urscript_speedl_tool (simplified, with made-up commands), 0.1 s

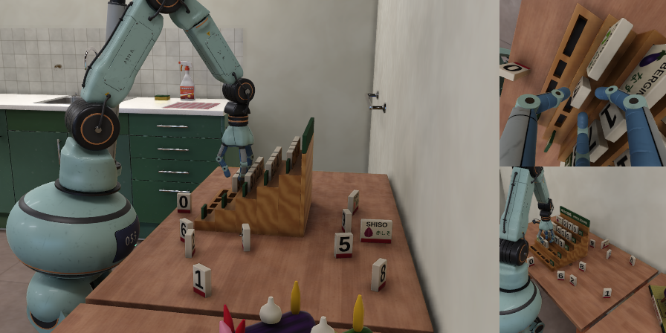R -34 395 1527, -1 100 3, 98 1 -20, 44, tips 0 -30 147, 26 15 147, -26 15 147. Base. Camera 1333, 0 24 97, 100 0 0

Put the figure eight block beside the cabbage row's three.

speedl(in_tool([-0.135, 0.008, -0.119, -0.01, 0.00, -0.10]), a=5)
rq_move(176)
set_thumb([0.000, 0.000, 0.000])
set_index([0.000, 0.000, 0.000])
set_middle([0.000, 0.000, 0.000])
set_base([0.000, 0.000, 0.00])
